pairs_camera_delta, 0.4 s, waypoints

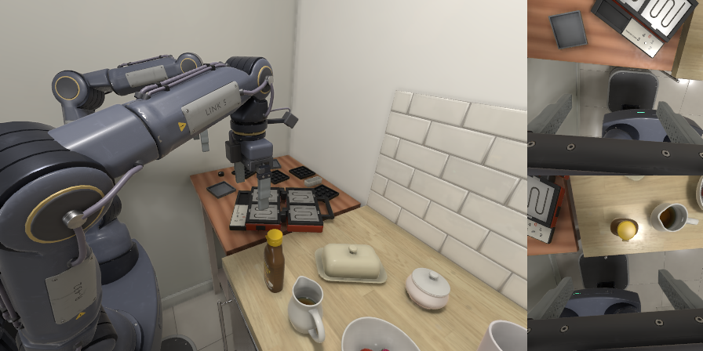R -28 30 510, 0 88 48, 46 42 -78, 110. L -205 -110 765, 0 88 48, 46 42 -78, 110. Base. Camera 568, 0 -88 -48

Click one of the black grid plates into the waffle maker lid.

R: position x=+0 y=-1 z=+0 | L: position x=+0 y=+0 z=+1 | base forward=+5 left=+35 turn_left=-11.9
